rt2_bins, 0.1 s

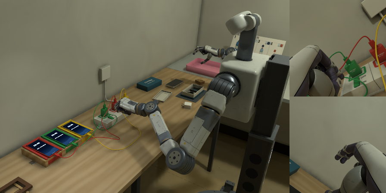R 459 -521 221, 70 11 -70, 70 10 71, 69, tips 15 5 124, 23 88 126, 6 89 125, -10 40 66, -22 40 59. L 587 243 99, 67 3 -74, -74 -4 -67, 0, tips 21 -44 81, 18 -48 125, 6 -43 74, -10 -40 66, -22 -39 60. Base. Camera -246 1421 894, 45 -78 -44, -85 -52 5

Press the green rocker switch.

0 128 128 128 128 128 128 73 128 128 128 128 128 128 128 128 128 128 128 128 128 128 128 118 128 140 128 128 128 255 128 128 128 128 128 128 128 128 128 128 128 128 128 128 128 128 128 128
